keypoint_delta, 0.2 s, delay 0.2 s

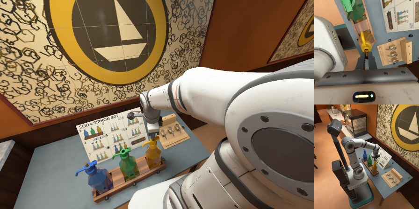R -23 489 341, 0 100 1, -17 -1 98, 9. Base. Camera 1578, 0 65 76, 100 0 0

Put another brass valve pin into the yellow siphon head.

R500509500500501504502501495 B500500500
